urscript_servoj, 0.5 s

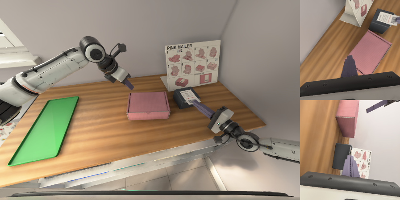R joints 67 76 -116 113 -86 -38 66, 509 -253 930, 86 49 -13, 13 3 99, 0. L joints 74 37 -66 97 72 -79 15, 567 104 997, 34 -30 -89, -66 -75 0, 0. Torso joints 389. Base. Head 0 48. Camera 148 0 1356, 67 0 -74, 0 -100 0
servoj([1.1638, 1.3206, -2.0309, 1.9719, -1.4933, -0.6640, 1.1550]) # right
rq_move(254) # right
servoj([1.2992, 0.6392, -1.1579, 1.6935, 1.2579, -1.3857, 0.2597]) # left
rq_move(255) # left
set_torso([0.389])
set_base([0.000, 0.000, 0.0000])
set_head([-0.0011, 0.8386])

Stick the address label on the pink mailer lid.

servoj([1.1820, 1.3533, -1.9963, 2.0108, -1.5013, -0.6611, 1.1486]) # right
rq_move(255) # right
set_base([0.000, 0.000, 0.0001])
set_head([-0.0015, 0.8375])
